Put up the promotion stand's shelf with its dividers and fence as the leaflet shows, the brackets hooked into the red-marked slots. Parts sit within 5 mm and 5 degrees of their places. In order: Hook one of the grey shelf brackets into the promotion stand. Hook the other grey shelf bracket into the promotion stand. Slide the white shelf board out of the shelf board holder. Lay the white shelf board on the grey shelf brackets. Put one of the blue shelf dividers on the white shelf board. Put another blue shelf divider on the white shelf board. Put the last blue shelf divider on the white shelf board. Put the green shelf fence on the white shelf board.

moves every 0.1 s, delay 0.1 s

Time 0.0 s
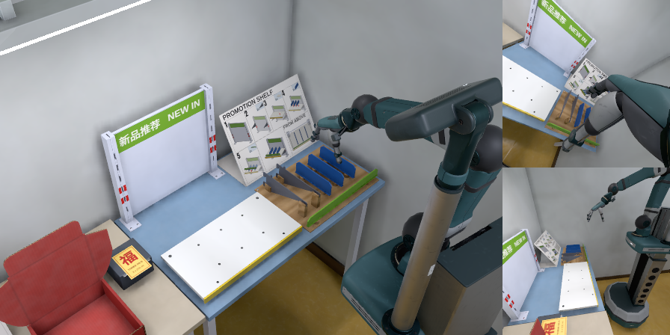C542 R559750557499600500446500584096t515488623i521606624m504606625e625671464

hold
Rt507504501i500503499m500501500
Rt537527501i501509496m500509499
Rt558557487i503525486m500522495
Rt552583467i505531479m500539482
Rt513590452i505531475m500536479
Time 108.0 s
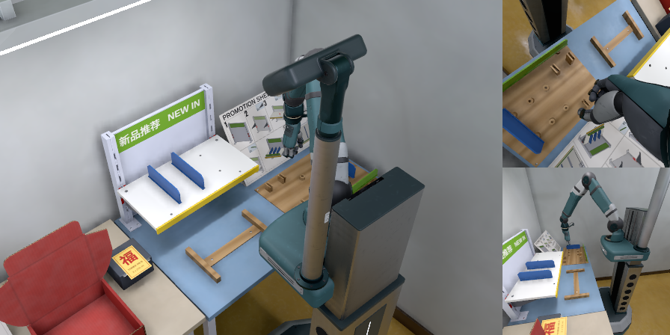C542 R550812633539580545448560439003t516546622i522563590m505565593e549687567

R555527534
R556527534
R555527533
R549524530
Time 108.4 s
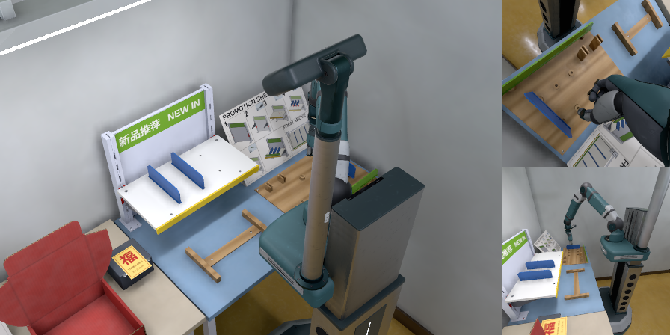C542 R572823647539580545448560439003t516546622i522563590m505565593e560698580

R542521526
R530515519
R519510512
R509505506
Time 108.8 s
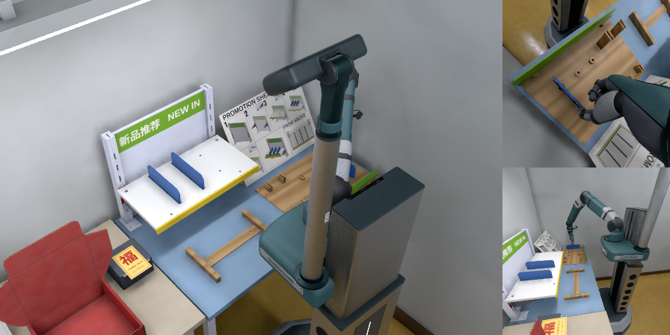C542 R588830656539580545448560439003t516546622i522563590m505565593e569710588

R504502503
R502501501
hold
hold
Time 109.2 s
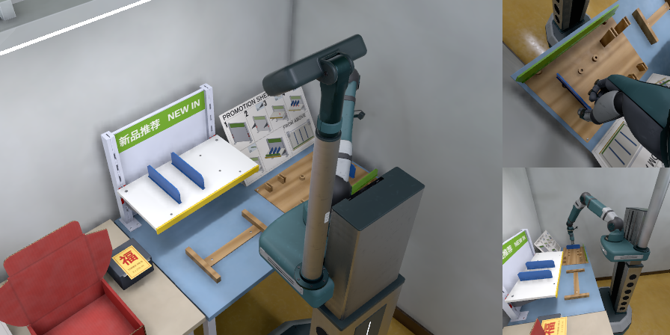C542 R589831657539580546448560440003t516546622i522563590m505565593e571712589

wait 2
R500506501
R500515501
R500525501
R500530501
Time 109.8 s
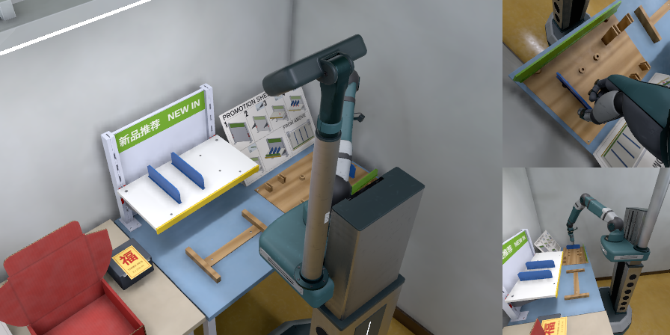C542 R589835658539580545448560439003t516546622i522563590m505565593e571714590

R500530500500499500500
R500526500
R501518501
R502512501
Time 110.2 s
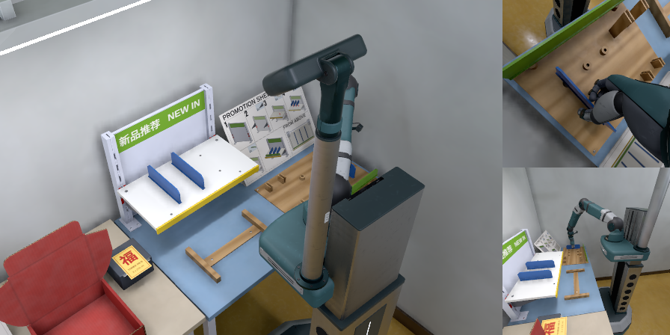C542 R590847658539580546448560439003t516546622i522563590m505565593e571722594

R501505501501500500500
R500502501
hold
R500500500
Rt503516492
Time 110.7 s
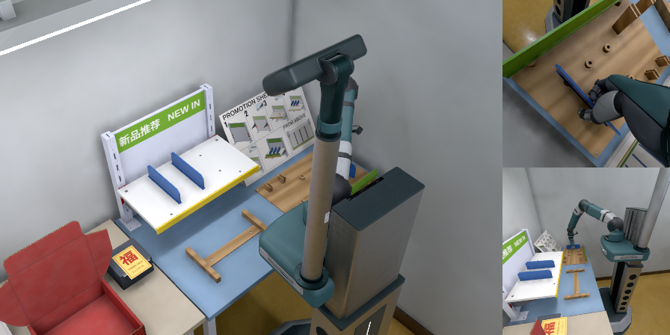C542 R590849659539580546448561439003t516546622i522563590m505565593e572725595

hold
Rt503514492
Rt502508494
Rt500504496
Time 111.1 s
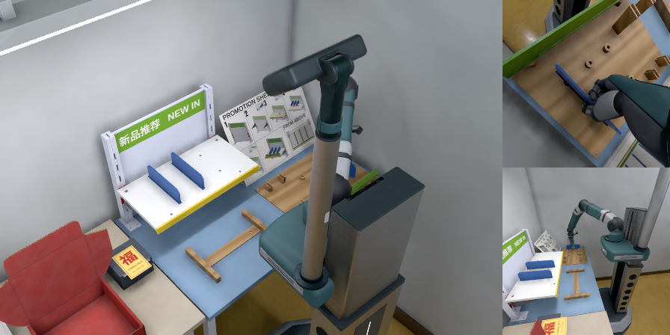C542 R590849659539580546448561439000t519559615i522563590m505565593e572725595

Ri500499500
Rt500503497
Rt501504496
Rt501505496
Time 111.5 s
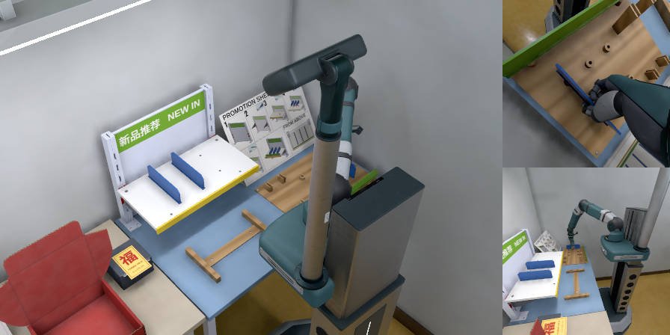C542 R590849659539580546448561440000t519560614i522563589m505565593e572725595

Rt501506495
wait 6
R500498499
hold
hold
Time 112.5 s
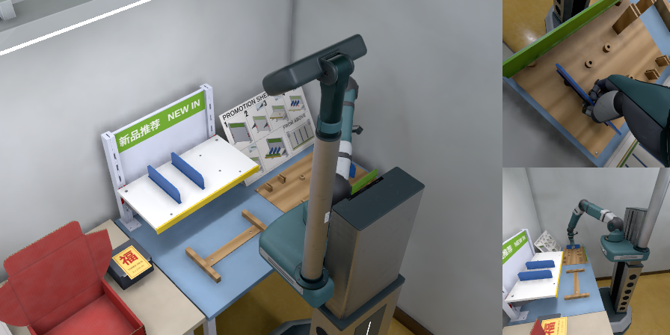C542 R590849659539579546448561440000t519560613i522563589m505565593e572725595

R499499500
hold
R499498500
R500496500
R500494499
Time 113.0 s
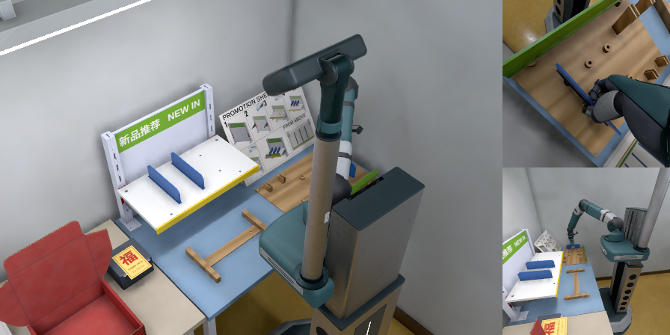C542 R590848659539579546448561440000t519560613i522563589m505565593e572724595

R500491499
R500484500
R500479500
R500479500t501507496
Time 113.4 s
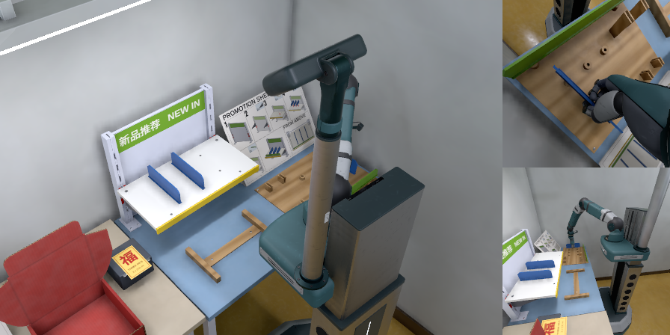C542 R590843659539579547448561440000t519561612i522563589m505565593e572722594

R500483500t502510493
R500489500t502511492
R500495500
R500498500
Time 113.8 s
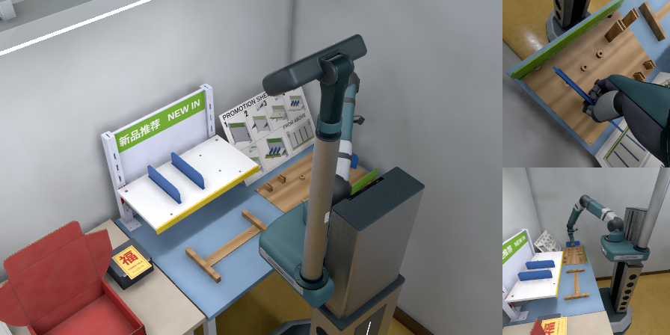C542 R590837658539580546448561439000t519562612i523563589m505566593e571717591

Rt502510492
hold
hold
hold
R493496495
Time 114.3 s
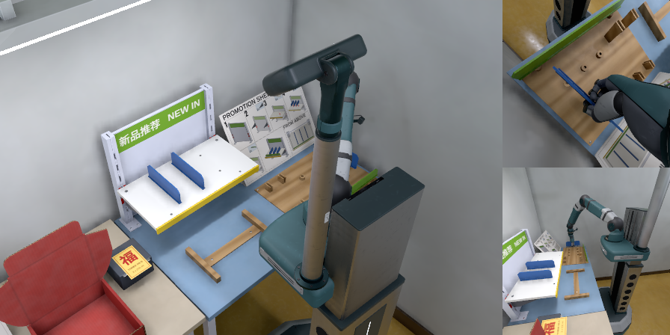C542 R590837659539580546448561439000t519562612i523563589m505566593e571716591

R485491490
R474484483500501500500
R466479477499502500500
R458474471499502500500
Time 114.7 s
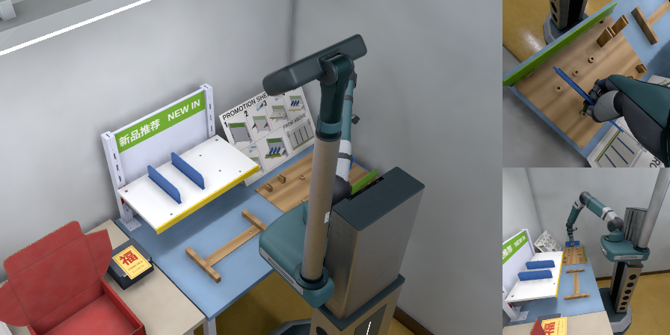C542 R581831652540580546448560440000t519562611i523563589m505566592e566708587

R452471468499502500500
R449469466499502500500
R449469466499502500500
R450469466499502500500
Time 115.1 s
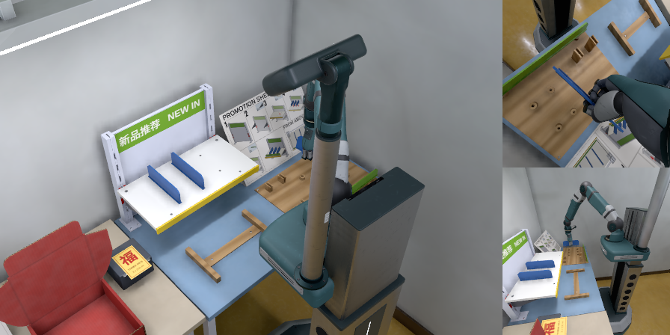C542 R560819638541580544446560441000t519562611i523563589m505566592e555694576

R450470466499502500500
R449470466499502500500
R448470468499502500500
R445473471
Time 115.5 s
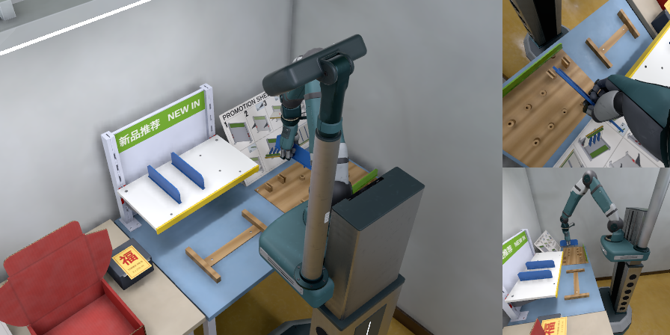C542 R539806624542580543444560443000t519562611i523563589m505566592e547683562

R442477476499502500500
R437483484
R434489492
R432496499499500499500
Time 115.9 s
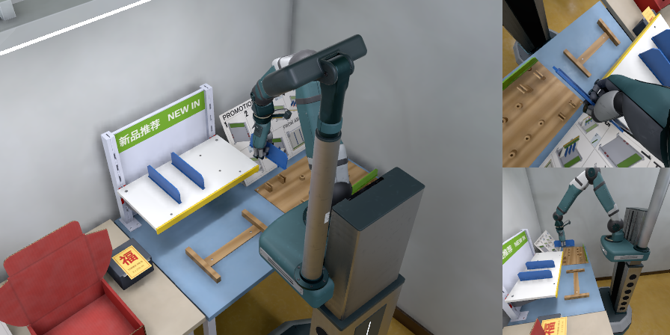C542 R518799616543580542444560443000t519562611i523563589m505566592e540681555

R431499504
R431502507500500500500
R433502507
R440504506
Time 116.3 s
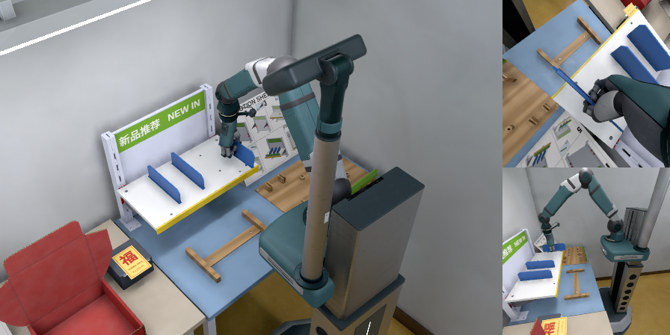C542 R486799618544580541444560443000t519562611i523563589m505566592e523690559

R449506505
R465509503
R481511500
R493508499
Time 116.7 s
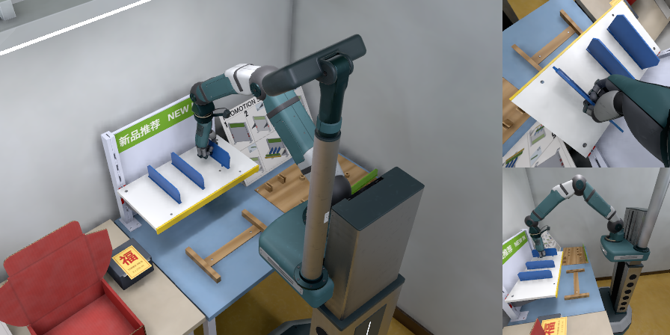C542 R471802619544580541444560443000t519562611i523563589m505566592e514697562

R497504500
hold
hold
hold
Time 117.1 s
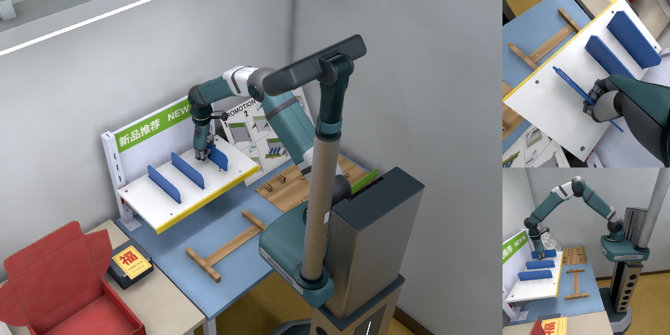C542 R470804619543580542444560443000t519562611i523563589m505566592e514698562

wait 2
R499503500501500501500
R500506500
R500508500
R500508501
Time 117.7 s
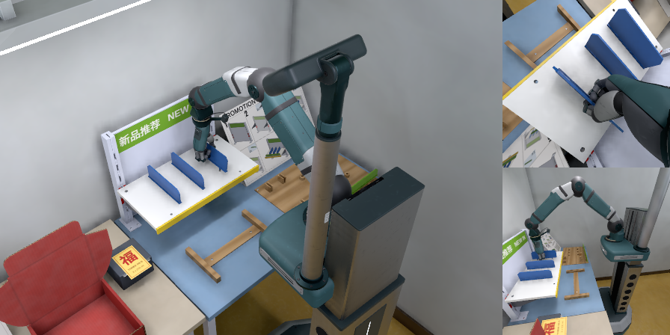C542 R470806619543580542443560444000t519562611i523563589m505566592e514699562

R500508501
R500507500
R500505500
hold
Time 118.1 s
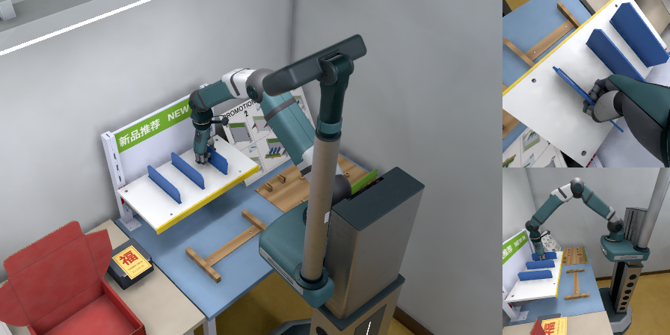C542 R470808619543580542443560444000t519562611i523563589m505566592e513700563

hold
R500501500
hold
hold
Rt506476513i500499500m500499500
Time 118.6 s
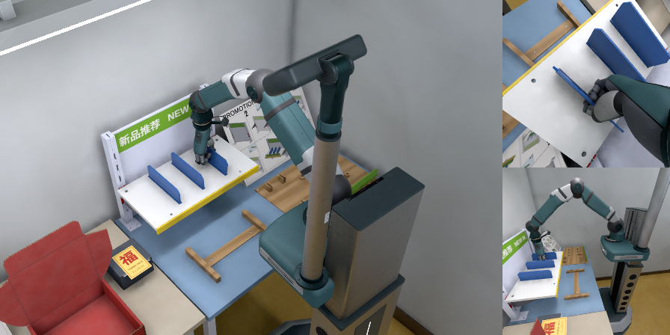C542 R470809619543580543443560444000t519563611i523563588m505566592e513700563

Rt505464515
Rt505463514
Rt502479506i500501500m500501500
Rt496505499
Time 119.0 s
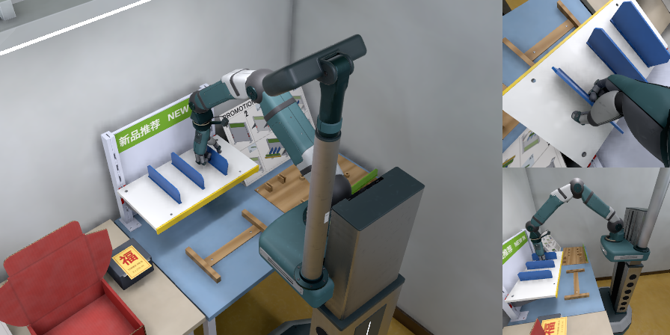C542 R470809619543580542443560444021t524527626i523562589m505565592e513700563

Rt494515497
Rt494516496
Rt496510497
hold
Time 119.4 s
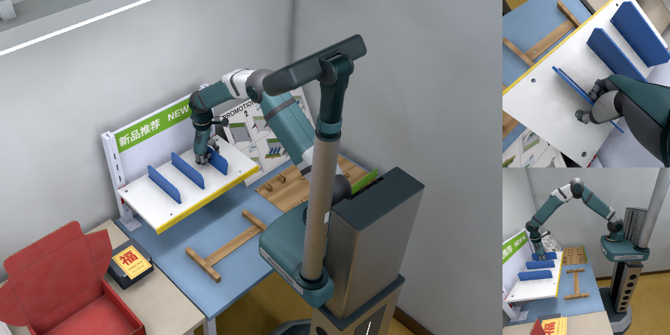C542 R470809619543580542443560444008t518542623i523563589m505566592e513700563

hold
R499492499t500502499
R498483498t500502499
R499471498
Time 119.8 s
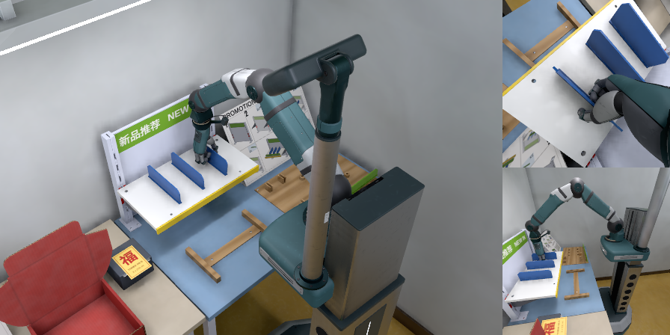C542 R470807619543580542443560444004t517546622i523563589m505566592e513700563

R502463499
R512464498500501500500
R521471497
R523483497
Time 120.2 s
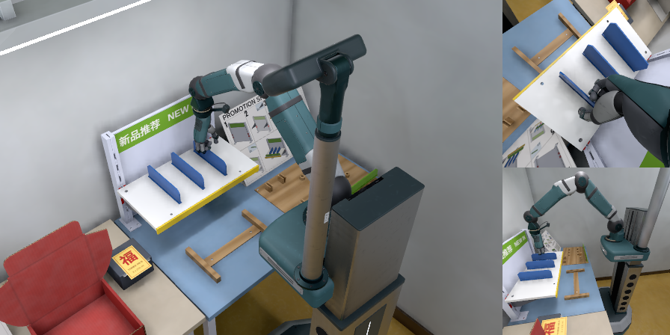C542 R473793618543580542443560444003t517547621i523563589m505566592e517693559

R519493497
R511499498
Rt500499501
hold
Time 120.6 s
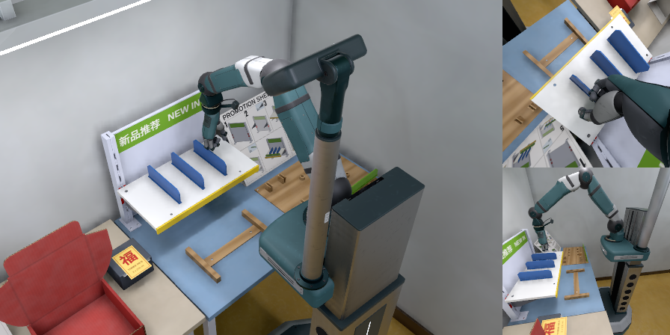C542 R479790617543580542443560444003t517547621i523563589m505566592e523688556

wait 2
Rt513504499i500497503m500496504
Rt535516491
Rt546530477i500498502
Rt537542462
